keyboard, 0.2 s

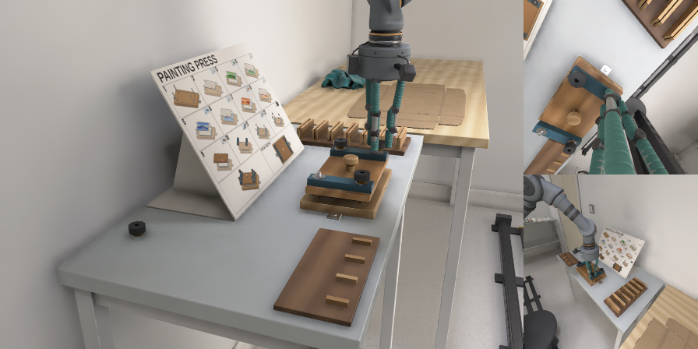R 237 331 993, 0 100 0, 51 0 86, 27. Base. Camera 416, -1 37 93, 100 2 0

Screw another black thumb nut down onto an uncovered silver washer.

> s1 e25 x10
